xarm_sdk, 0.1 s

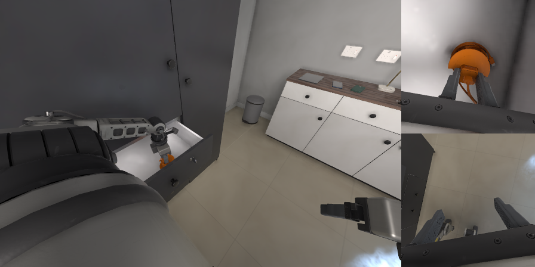R 376 -97 319, 37 17 -91, 42 -91 0, 94. L 289 493 62, 0 0 -100, -24 -97 0, 30. Base. Head 44 42. Camera 100 58 624, 53 52 -67, 70 -72 0
right.set_servo_cartesian([376.1, -97.4, 319.1, 179.8, -24.1, 25.0])
right.set_gripper_position(726)
left.set_servo_cartesian([288.7, 492.8, 61.9, -179.9, 0.2, -13.7])
left.set_gripper_position(231)
base.move(0.0, 0.0, 0.0)
head.move(44.3, 42.0)

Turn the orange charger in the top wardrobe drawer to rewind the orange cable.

left.set_servo_cartesian([295.1, 492.1, 61.9, -179.9, 0.2, -11.7])
left.set_gripper_position(156)
head.move(44.1, 42.0)
